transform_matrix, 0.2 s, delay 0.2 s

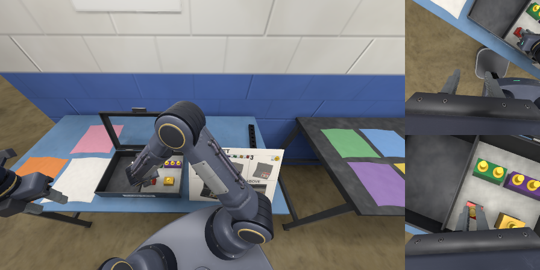R 423 99 79, 38 1 -93, 2 -100 0, 12. L 316 323 330, 0 0 -100, 1 -100 0, 50. Base. Head -24 49. Camera 43 -30 751, 60 -27 -75, -41 -91 0
right matrix: 0.925 0.025 0.378 0.423 0.022 -1.000 0.011 0.099 0.378 -0.001 -0.926 0.079; gripper: 0.012
left matrix: 1.000 0.010 0.000 0.316 0.010 -1.000 -0.003 0.323 -0.001 0.003 -1.000 0.330; gripper: 0.050
base: 0.000 0.000 0.000
head: -0.420 0.852

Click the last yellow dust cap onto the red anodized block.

right matrix: 0.925 0.025 0.378 0.423 0.022 -1.000 0.010 0.099 0.378 -0.001 -0.926 0.074; gripper: 0.000
left matrix: 1.000 0.010 0.000 0.316 0.010 -1.000 -0.002 0.323 0.000 0.002 -1.000 0.330
